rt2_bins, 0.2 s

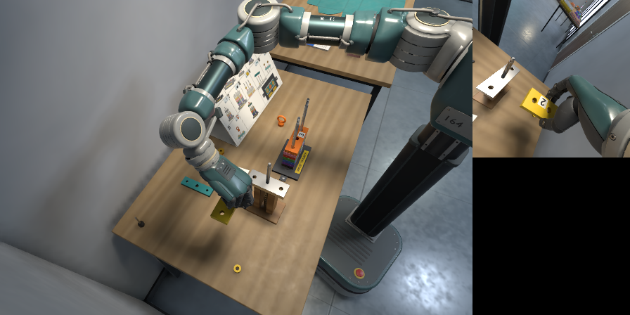R 504 -277 269, 9 5 -99, -34 94 1, 38, tips 15 9 124, 24 62 126, 7 62 126, -9 40 60, -20 38 54. Base. Camera 688 -46 868, -37 -43 -82, -72 69 -4

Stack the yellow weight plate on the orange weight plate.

0 91 122 155 129 127 128 194 128 128 128 128 128 128 128 128 128 128 128 128 128 128 128 128 128 128
